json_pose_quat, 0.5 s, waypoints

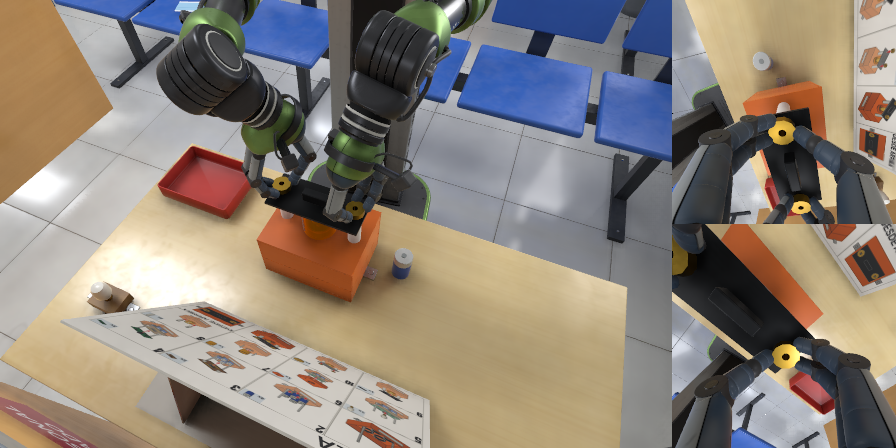R 499 -30 190, 1 -2 -100, 68 -73 2, 20, tips 0 -19 145, 12 19 147, -12 18 146. L 520 96 191, -2 0 -100, 90 -43 -2, 19, tips 0 18 144, 12 -17 146, -12 -18 146. Base. Camera 888 181 693, -54 -17 -82, -27 96 -2
{"right": {"position": [0.499, -0.030, 0.190], "rotation": [0.010, 0.931, 0.366, 0.004], "gripper": 0.020, "thumb": [0.000, -0.019, 0.145], "index": [0.012, 0.019, 0.147], "middle": [-0.012, 0.018, 0.146]}, "left": {"position": [0.520, 0.096, 0.191], "rotation": [0.006, -0.844, -0.536, 0.007], "gripper": 0.019, "thumb": [0.000, 0.018, 0.144], "index": [0.012, -0.017, 0.146], "middle": [-0.012, -0.018, 0.146]}, "base": [0.000, 0.000, 0.000]}

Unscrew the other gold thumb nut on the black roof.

{"right": {"position": [0.500, -0.029, 0.190], "rotation": [0.010, 0.987, 0.158, 0.000], "gripper": 0.027, "thumb": [0.000, -0.023, 0.145], "index": [0.012, 0.023, 0.147], "middle": [-0.012, 0.021, 0.146]}, "left": {"position": [0.519, 0.095, 0.191], "rotation": [0.012, -0.939, -0.344, 0.006], "gripper": 0.026, "thumb": [0.000, 0.023, 0.144], "index": [0.012, -0.021, 0.146], "middle": [-0.012, -0.022, 0.146]}}
